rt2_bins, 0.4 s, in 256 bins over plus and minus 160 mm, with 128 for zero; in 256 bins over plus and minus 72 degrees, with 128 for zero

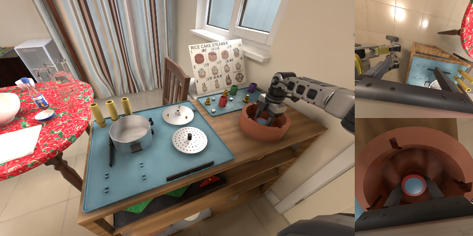R 437 -585 32, 0 1 -100, -98 17 0, 59. L 332 242 273, 0 0 -100, 100 -4 0, 110. Base. Head -22 40. Camera 119 -31 478, 71 -28 -65, -37 -93 0

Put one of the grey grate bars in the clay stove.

0 128 128 132 128 128 128 69 128 128 128 128 128 128 0 128 128 128 128 128
